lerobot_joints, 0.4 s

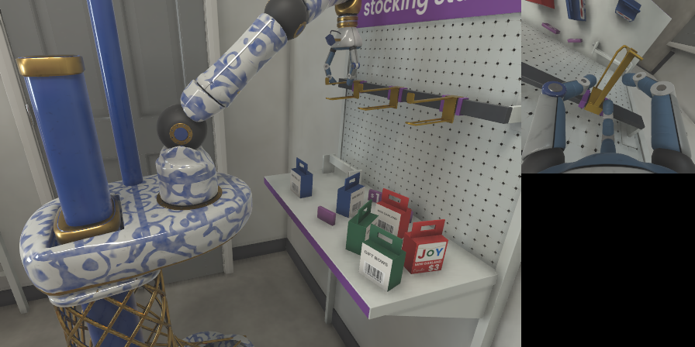R joints 16 44 63 52 -42 102 -51, 590 89 356, 1 -5 -100, 16 99 -4, 45, tips 0 -28 147, 28 16 147, -28 16 146. Torso joints 578. Base. Camera -79 -716 461, 39 84 -38, 90 -43 -2
{"j1.pos": 15.7, "j2.pos": 44.1, "j3.pos": 62.8, "j4.pos": 52.2, "j5.pos": -41.6, "j6.pos": 101.8, "j7.pos": -51.4, "grip.pos": 32, "thumb_x.pos": 0.0, "thumb_y.pos": -28.0, "thumb_z.pos": 146.7, "index_x.pos": 27.5, "index_y.pos": 16.0, "index_z.pos": 146.7, "middle_x.pos": -27.7, "middle_y.pos": 16.0, "middle_z.pos": 146.4, "t1.pos": 578.2, "forward.pos": 0.0, "left.pos": 0.0, "turn_left.pos": 0.0}

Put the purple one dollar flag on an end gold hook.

{"j1.pos": 19.3, "j2.pos": 40.4, "j3.pos": 62.2, "j4.pos": 53.0, "j5.pos": -39.4, "j6.pos": 102.4, "j7.pos": -47.6, "grip.pos": 32, "thumb_x.pos": 0.0, "thumb_y.pos": -28.2, "thumb_z.pos": 146.7, "index_x.pos": 27.8, "index_y.pos": 16.3, "index_z.pos": 146.8, "middle_x.pos": -28.1, "middle_y.pos": 16.5, "middle_z.pos": 146.6, "t1.pos": 578.3, "forward.pos": 0.0, "left.pos": 0.0, "turn_left.pos": 0.0}
